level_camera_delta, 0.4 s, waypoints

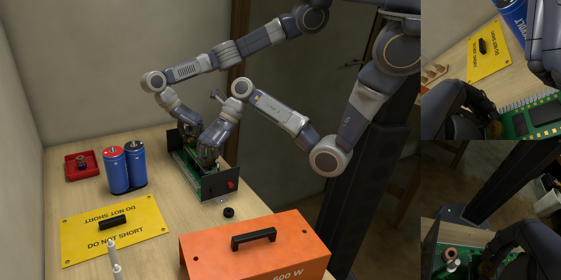R -56 513 866, 0 100 0, 100 0 0, 16, tips 15 31 123, 24 62 125, 5 62 124, -10 40 64, -21 39 57. L 10 513 737, 0 100 0, 77 0 64, 17, tips 16 -31 123, 23 -63 124, 6 -62 124, -10 -41 64, -21 -39 57. Base. Camera 611, 1 51 86, 100 -3 0

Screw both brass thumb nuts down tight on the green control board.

R501500500500575500485t503525491i498489496m500489496r500500496l501501497 L500501499501575500484t503471488i499514495m500513494r500500496l501499497 B500500500
